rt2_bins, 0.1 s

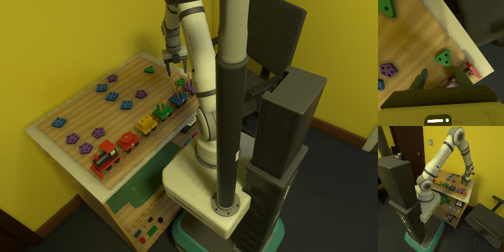R 490 -273 854, -1 0 -100, -63 -78 0, 68. Base. Camera -268 459 1620, 47 -48 -74, -77 -63 -9

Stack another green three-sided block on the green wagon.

0 129 126 119 128 127 128 97 128 128 128
